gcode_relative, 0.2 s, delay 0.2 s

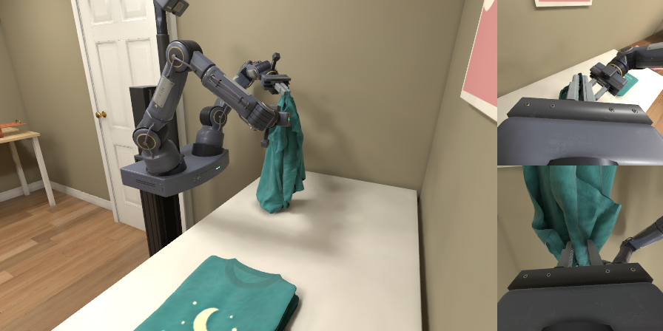R 498 50 386, -8 97 -21, -100 -9 0, 26. L 495 85 484, 72 -60 -34, -64 -77 0, 5. Base. Camera 897 -923 580, -46 82 -34, 87 49 -1

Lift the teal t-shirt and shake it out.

T1 G91 G1 X0.2 Y0.7 Z0.1 A0.0 B0.0 C0.0 S8.3
T2 G91 G1 X0.0 Y0.0 Z0.0 A0.0 B0.0 C0.0 S4.5
